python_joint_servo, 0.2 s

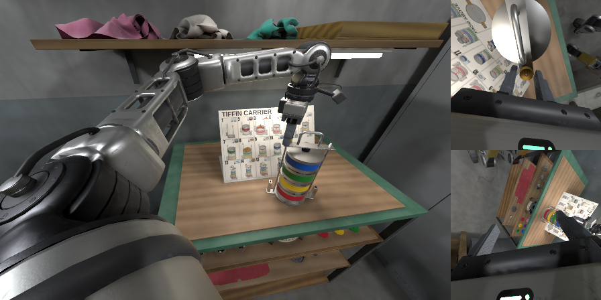R joints 144 89 -87 124 -35 103 -127, 222 -260 1268, 11 52 -85, -13 85 50, 110. L joints 108 42 -96 84 -78 97 -31, 501 233 1116, 1 0 -100, -95 -30 0, 33. Torso joints 463. Base. Head 49 35. Camera 98 66 1352, 54 61 -58, 75 -66 0
right.servo_j([2.505, 1.546, -1.513, 2.169, -0.608, 1.800, -2.209])
right.gripper.move(0.110)
left.servo_j([1.880, 0.741, -1.680, 1.462, -1.355, 1.688, -0.546])
left.gripper.move(0.033)
torso.move(0.463)
base.move(0.000, 0.000, 0.000)
head.move(0.848, 0.619)

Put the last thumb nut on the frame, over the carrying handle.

right.servo_j([2.505, 1.547, -1.513, 2.170, -0.609, 1.799, -2.210])
left.servo_j([1.895, 0.738, -1.671, 1.458, -1.346, 1.709, -0.554])
left.gripper.move(0.030)
head.move(0.847, 0.619)
